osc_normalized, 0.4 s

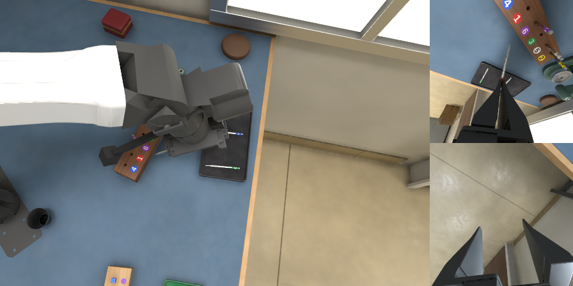R 399 -296 879, 2 2 -100, 11 99 2, 75. L 401 158 860, 28 -5 -96, 44 90 8, 3. Camera 310 12 1372, 26 20 -94, 77 -63 8

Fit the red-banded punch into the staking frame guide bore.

[0.000, 0.000, 0.000, 0.000, 0.000, 0.000, -1.00, 0.194, 0.274, 0.261, -0.173, -0.407, 0.087, 1.00]
